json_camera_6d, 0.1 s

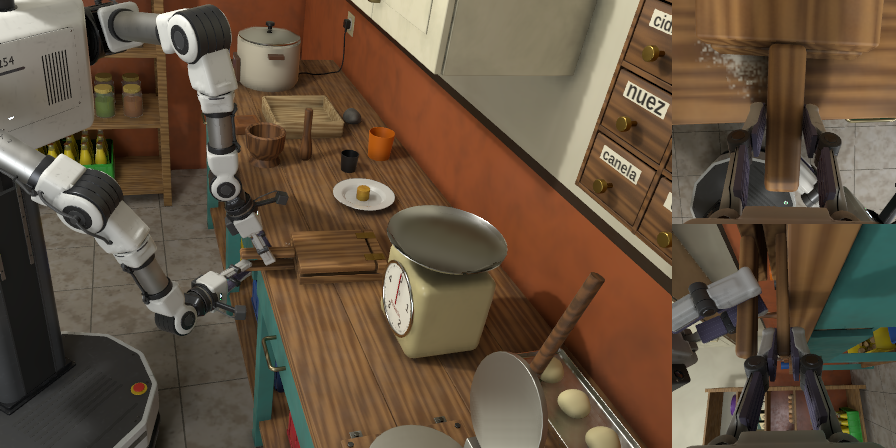R -216 106 1477, 55 -41 73, -10 83 54, 12. L -162 67 1479, 35 73 59, 21 55 -81, 35. Camera 1754, 10 -84 -54
{"right": {"position": [-0.216, 0.106, 1.477], "rotation": [0.831, 0.372, -0.413, -0.103, 0.833, 0.543], "gripper": 0.012}, "left": {"position": [-0.162, 0.067, 1.479], "rotation": [0.912, -0.407, -0.037, 0.214, 0.553, -0.805], "gripper": 0.035}}

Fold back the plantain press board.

{"right": {"position": [-0.216, 0.107, 1.478], "rotation": [0.831, 0.373, -0.412, -0.106, 0.834, 0.542], "gripper": 0.000}, "left": {"position": [-0.162, 0.067, 1.479], "rotation": [0.912, -0.409, -0.038, 0.214, 0.553, -0.805], "gripper": 0.031}}
